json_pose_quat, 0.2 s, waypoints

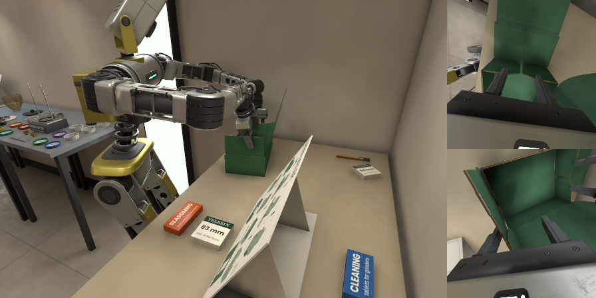R 451 31 156, 24 31 -92, 20 91 36, 81. L 470 251 90, 0 0 -100, 97 -23 0, 56. Base. Camera 420 -877 548, -8 90 -43, 100 7 -4
{"right": {"position": [0.451, 0.031, 0.156], "rotation": [0.103, 0.120, 0.972, 0.173], "gripper": 0.081}, "left": {"position": [0.470, 0.251, 0.090], "rotation": [0.001, 0.785, 0.619, 0.000], "gripper": 0.056}, "base": [0.000, 0.000, 0.000]}

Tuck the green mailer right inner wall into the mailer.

{"right": {"position": [0.457, 0.053, 0.154], "rotation": [0.103, 0.119, 0.974, 0.161], "gripper": 0.080}, "left": {"position": [0.470, 0.251, 0.077], "rotation": [-0.004, 0.785, 0.620, -0.004]}}
